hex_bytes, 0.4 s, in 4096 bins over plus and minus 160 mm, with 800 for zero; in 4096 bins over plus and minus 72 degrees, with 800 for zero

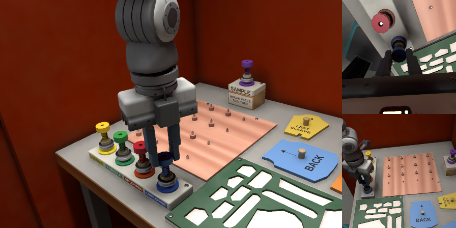R -37 291 429, 0 100 0, 92 0 39, 26. Base. Camera 368, -4 45 89, 100 9 0

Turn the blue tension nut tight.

8008008008017FBC04AB4800800800
